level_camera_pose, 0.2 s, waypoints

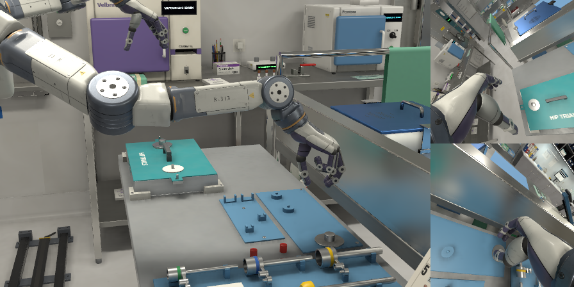R 221 406 1066, 0 100 0, 100 0 -3, 29, tips 15 25 124, 24 69 125, 6 68 125, -10 40 66, -21 39 59. L -203 168 1551, 0 100 0, -88 0 -47, 96, tips 15 12 123, 21 -106 124, 4 -106 125, -13 -107 122, -28 -104 102. Base. Camera 526, 0 29 96, 100 1 0
R555601517500600500600500497029t500500500i500500500m500500500r500500500l500500500 L449542638500600500412500453096t500500500i500500500m500500500r500500500l500500500 B500500500

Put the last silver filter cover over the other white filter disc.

R556601515500600500600500497028t500499500i500501500l500501499
